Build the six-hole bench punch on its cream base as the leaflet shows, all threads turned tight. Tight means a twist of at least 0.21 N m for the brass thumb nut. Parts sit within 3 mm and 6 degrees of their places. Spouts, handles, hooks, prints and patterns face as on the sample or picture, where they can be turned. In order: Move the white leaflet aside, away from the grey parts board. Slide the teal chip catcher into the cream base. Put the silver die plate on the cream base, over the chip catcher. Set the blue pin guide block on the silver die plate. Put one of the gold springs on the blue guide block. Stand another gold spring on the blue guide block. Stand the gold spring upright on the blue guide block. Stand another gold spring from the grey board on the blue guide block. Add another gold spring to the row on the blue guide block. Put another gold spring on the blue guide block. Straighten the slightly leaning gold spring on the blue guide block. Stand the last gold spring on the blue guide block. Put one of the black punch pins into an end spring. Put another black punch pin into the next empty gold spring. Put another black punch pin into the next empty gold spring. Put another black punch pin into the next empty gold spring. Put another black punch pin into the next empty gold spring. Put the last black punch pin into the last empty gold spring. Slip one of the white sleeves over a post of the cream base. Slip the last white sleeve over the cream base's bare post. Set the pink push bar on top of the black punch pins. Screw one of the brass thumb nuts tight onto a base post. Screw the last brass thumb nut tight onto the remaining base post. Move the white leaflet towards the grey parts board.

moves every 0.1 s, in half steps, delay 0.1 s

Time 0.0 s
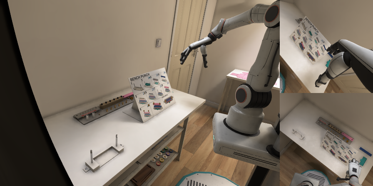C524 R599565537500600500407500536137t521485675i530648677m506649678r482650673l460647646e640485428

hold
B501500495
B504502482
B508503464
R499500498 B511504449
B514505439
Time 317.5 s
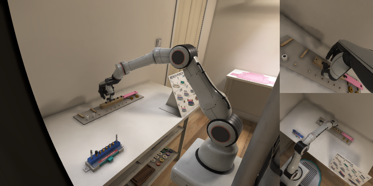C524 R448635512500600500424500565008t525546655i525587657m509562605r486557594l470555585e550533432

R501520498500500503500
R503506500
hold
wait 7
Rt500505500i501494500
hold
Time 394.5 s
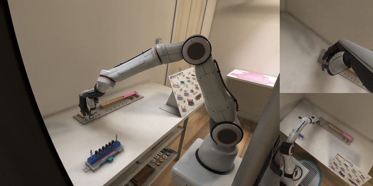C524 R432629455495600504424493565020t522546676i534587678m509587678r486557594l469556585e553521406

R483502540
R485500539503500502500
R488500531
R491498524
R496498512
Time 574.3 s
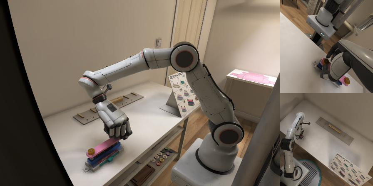C524 R479631408500600500587500450019t524538655i524595657m509562604r486559591l469556583e542528403

R503500500500450500500r500499502l500500501
R506498499500432500500
R506498499502418501500
R503498500503410500500
R503498500503404500500
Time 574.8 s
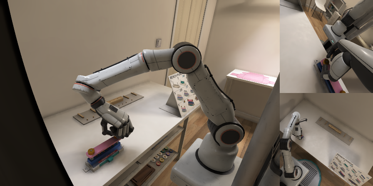C524 R479631408499600499600501499019t524538655i524595657m509562605r486557594l469555585e542527397

R504496501503404500500
R504496501502402501500
R504498501502406501500
R504498501502406501500
R502496501502406501500
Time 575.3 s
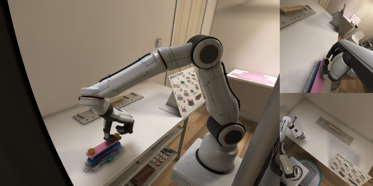C524 R479631409500600499569501573019t524538655i524595657m509562605r486557594l469555585e555519389

R502496501503404502500
R503498502503404502500
R504498501500404503500
R503496500499406502500
R503496500500412503500
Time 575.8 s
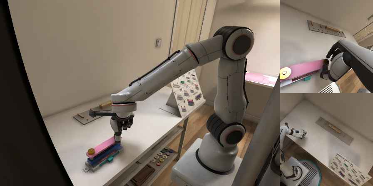C524 R479631409501600500478500598019t524538655i524595657m509562605r486557594l469555585e578511390

R502498501499426504500
R502498501499444504500
R502496501500460503500
R502496501500480503500
hold
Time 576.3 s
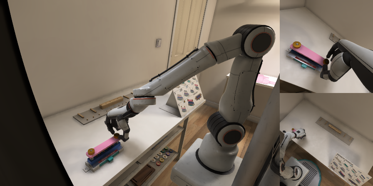C524 R479631409500600500424500565019t524538655i524595657m509562605r486557594l470555585e593509392

R502498501499500502500
hold
hold
Rt500503500i500497500
Rt500505500i500495500
Ri500495500
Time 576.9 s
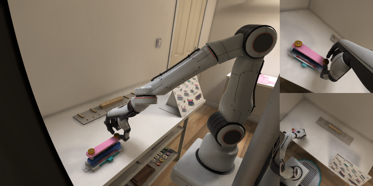C524 R479631409500600500423500563019t524538655i524595657m509562605r486557594l470555585e594509392

Rt500503500i501495500
Ri501494500
Rt500502500i500499500
Rt500501499i500496498m500500499r500500499l501500499
Rt500505497i501493496m500499495r500500496l501500496
R502500501500502500500t501509495i502489494
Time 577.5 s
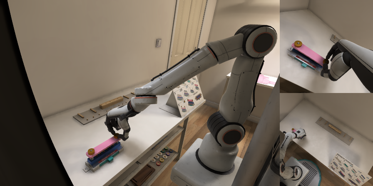C524 R479631409500600500423500563011t524543655i525589657m509562605r486557594l470555585e594509392

R503500502500514500500t501508496m500500495r500500496l501501496
R504498501500530500500t501510497i502488496m500500495r500500496l501501496
R503498500500548500500i502489496r500500496
R503500500500560500500m500500496r500501496l500501497
R501502498500568500500m500500496r500501496l500501497
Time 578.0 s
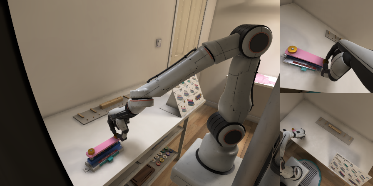C524 R479630410499600500438500579008t524544654i525586656m509561597r486557587l470557578e591509392

R501502498500572497500
R501502498500574497500t502510496m500500496r499501496l500501497
R501502498500574497500
R501502498500572497500m500501497r499501497l500501498
R501502498500574497500
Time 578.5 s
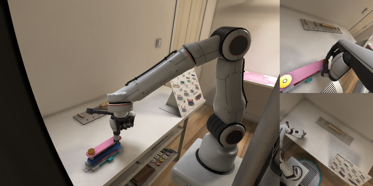C524 R480630409499600500507500600009t524544654i525586656m509562591r486558581l469558574e573512389

R501502498498574499500m500502498r500502498l500501499
R500502500498572499500
R500502500498574499500
R500502500498572499500r500502499
R500502500498574499500
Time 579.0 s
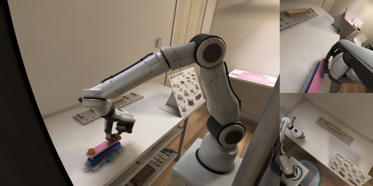C524 R480630409499600500569501572010t524544654i525586656m509564589r486560580l469560573e555519388

R499502502498574499500
R499502502498572499500
R499502502498572499500
R499502502497574500500
R500502503497572500500
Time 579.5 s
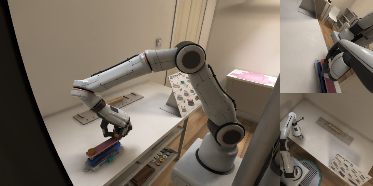C524 R479631408500600501599500511010t524544654i525586656m509564589r486561579l469560572e543526394

R500502503499570502500
R500502503499566502500
R500502503497554500500
R500502503497538500500t503511495i501491496
R502502504499522502500
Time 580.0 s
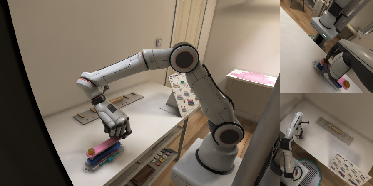C524 R479631408501600500589500454010t524544654i525586656m509564589r486561579l469560572e541528401

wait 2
Rt502508497i501493497
Rt501503499i501497499
Rt500499500i500501500
Rt500498500
Rt500498500i499502500
Rt500497500i499502500
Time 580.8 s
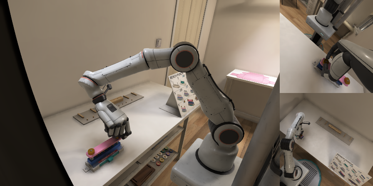C524 R479631408500600500586500449012t524543654i525588656m509564589r486561579l469560572e542528403

Rt500495500i499506500m500499503r500499502l500499502
R502498501t500496500i499506500m500499508l500500504
Rt500498500m500497511r500497509l501497507
Ri500501500m500498510r500498506l502496506
Rm499500508r500496506l501498506
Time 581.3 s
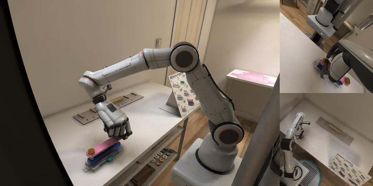C524 R479631409500600500586500449019t524538654i524595656m509562596r486559583l469558576e542528403

Rr500498505l501498504
R503498500500498500500m500501503l500500503
R503498500500486500500m500500502r500500503l501500503
R503498500500468500500r500501502
R503498500500450500500r500501502
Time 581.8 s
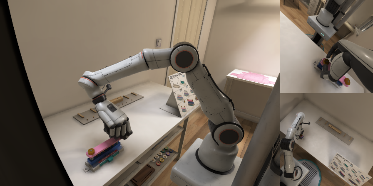C524 R479631409500600500588500453019t524538654i524595656m509562605r486556591l470555584e541528402

R504498498500434500500
R504500498502418501500
R503498500502410501500
R504498501503406500500
R504498501503406500500
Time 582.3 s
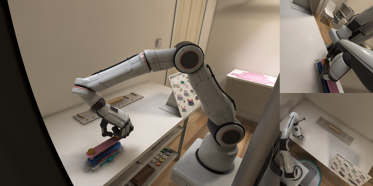C524 R479631408499600499600501509019t524538654i524595656m509561605r486557593l470556585e543526395

R504498501503404500500
R504496501502404501500
R504496501502402501500
R502496501502404501500
R502498501502404501500
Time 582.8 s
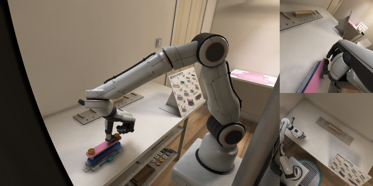C524 R480631409500600499548501588019t524538654i524595656m509561605r486557593l470556585e559517388

R503498502502406501500
R504498501500404503500
R503496500500406503500
R503496500500414503500
R502498501499424504500
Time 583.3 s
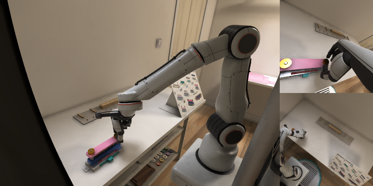C524 R479631409501600500461501592019t524538654i524595656m509561605r486557593l470556585e582510391

R502498501499444504500
R502496501499458504500
R502496501500478503500
hold
hold
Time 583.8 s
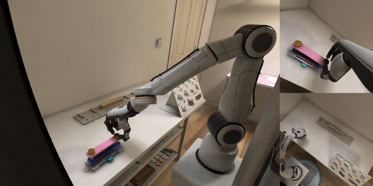C524 R479631409500600500422500563019t524538654i524595656m509561605r486557593l470556585e594509392

hold
Rt501505500i501495500
hold
Ri500495500
Ri500495500
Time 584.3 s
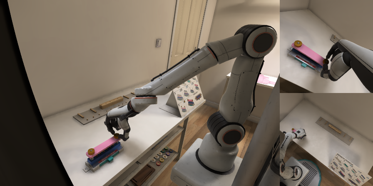C524 R479631410499600500423499563013t524542654i525591656m509561605r486557593l470556585e594509392

Rt500501500i500495500
Rt500502500i501495500
Rt500499500i500499499
Rt500503499i500496498m500500498r500500499l500500498
Rt501507497i501492496m500499495r500500496l500500496
Rt501510496i502489495l501500496
R503500500500508500500m500500495r500500496l501501496
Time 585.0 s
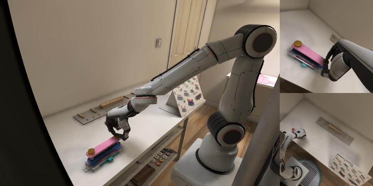C524 R479631410500600500423499563009t524544654i525587656m509561603r486557592l470556583e594509392

R503500500497522500500t501510496i502488495m500500495r500500496l501501496
R503500500498540499500t501510497r500500496
R503500500500556500500m500500496r499501496l500501497
R504500498500566500500i502489495m500500496r499501496l500501497
R504502498501572498500
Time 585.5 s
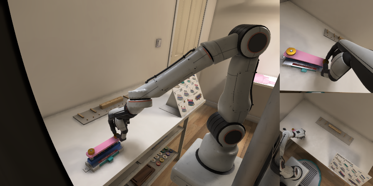C524 R479631410499600499449500586008t524544654i525586657m509561595r486557585l470557577e589510392

R503502500500572497500m500501496r500501497l500501497
R501502498500574497500
R501502498500572497500
R501502498500574497500m500502498r500502498l500501498
R501502498498574499500
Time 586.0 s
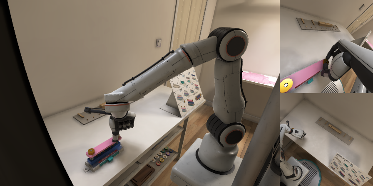C524 R480631409499600500514500599009t524544654i525586657m509562590r486558581l469559574e570513389

R501502498498574499500
R501502498500574497500r499502499
R500502500500574497500
R500502500498574499500
R500502500498574499500
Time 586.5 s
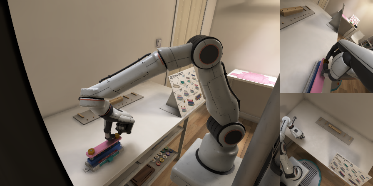C524 R480631409500600500574500567010t524544654i525586657m509564589r486561579l469559572e553520389

R500502500498574499500
R500502500498574499500
R500502500499574502500
R499502502499574502500
R500502503497572500500
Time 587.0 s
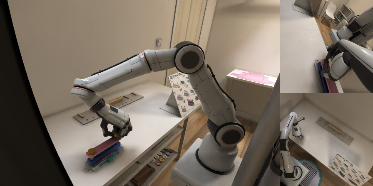C524 R479631408500600501599500511010t524545654i525586657m509564589r486561579l469559572e542527395

R500502503497568500500
R500502503497560500500
R500502503497548500500
R500502503499530502500
R502500501499514502500
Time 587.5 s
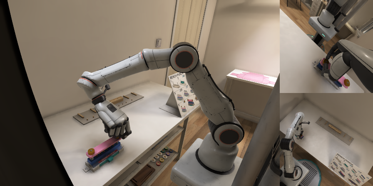C524 R479631408500600500589500454010t524545654i525587657m509564589r486561579l469559572e541528402

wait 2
Rt501505498i501494498
Rt500499500i500499500
Ri500501500
Rt500498500i500502500
Rt500498500i500502500
Rt500497500i500503500
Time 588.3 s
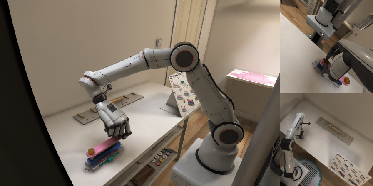C524 R479631408500600499586500449012t524543654i525588657m509564589r486561579l469559572e542528403

R502500501t500495500i499507499m500499506r500498505l501498505
Rt500497500m500499508l500498504
Ri499503500m500499508r500497510l501497508
Rm500500509l500499505
Rm500499508r500500505l501500505
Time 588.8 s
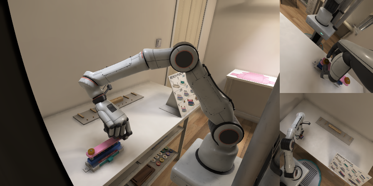C524 R479631408500600499586500449019t524538654i524595656m509563597r486558585l469557577e542528403

Rt500500501r500500503l501500502
R503498500500492500500m500500503r500500503l501500502
R503498500500478500500l500500502
R503498500502458501500r500499502l500500502
R504498501502442501500
